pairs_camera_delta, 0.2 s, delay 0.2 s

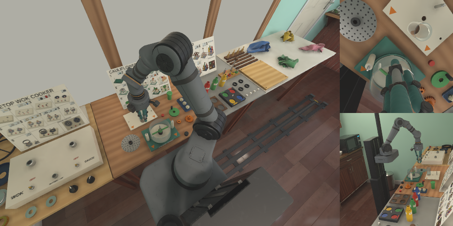R -151 26 783, -1 56 83, -49 -73 49, 22. Base. Head -31 55. Camera 837, 0 -57 -82

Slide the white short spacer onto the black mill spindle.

position x=+78 y=+12 z=-21 rotation rx=-0.4 ry=+0.4 rz=-0.3 grip=-11 | base forward=+0 left=+0 turn_left=+0.0 | head pan=+0.1 tilt=+0.0
